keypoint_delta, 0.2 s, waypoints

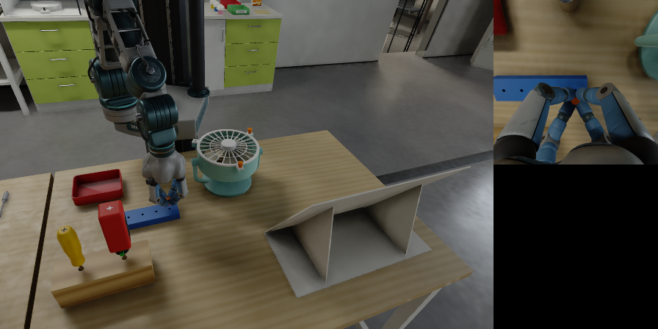R -167 590 572, 0 100 0, 91 0 -41, 8, tips 0 -14 157, 13 0 157, 0 13 157, -14 0 157. Base. Camera 654, 5 62 78, 100 -8 0

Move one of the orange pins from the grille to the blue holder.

R500500500507499496492499503t500510495i486498492m500486492r515498492 B500500500
